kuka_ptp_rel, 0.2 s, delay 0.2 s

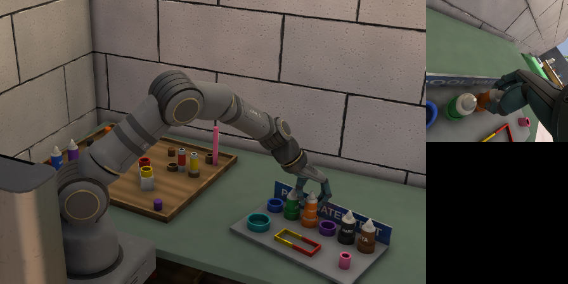R joints 52 40 22 88 -62 34 72, 484 -362 937, -2 -1 -100, 43 -90 0, 25, tips 14 21 104, 20 58 105, 6 58 105. Torso joints 577. Base. Camera -744 -634 1692, 82 36 -44, 41 -91 2

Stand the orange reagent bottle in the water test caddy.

PTP_REL {A1 -0.06, A2 0.11, A3 -0.16, A4 -0.05, A5 -0.02, A6 -0.14, A7 0.03}
GRIP(9.7)
